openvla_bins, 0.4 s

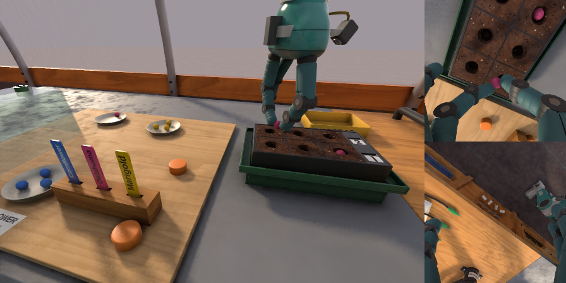R 516 78 -180, 0 88 48, -89 22 -40, 126, tips 0 -75 146, 12 74 147, -12 74 147. L 108 -36 296, 0 88 48, 18 47 -86, 36, tips 0 15 145, 12 -69 147, -12 -8 145. Base. Head 18 29. Camera 207, 0 -88 -48

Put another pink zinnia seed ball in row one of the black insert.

128 128 128 128 128 128 255 128 128 128 128 128 128 128 128 128 152 144 121 128 128 128 68 128 128 128 128 128 128 128 128 128 128 128 128 128 128
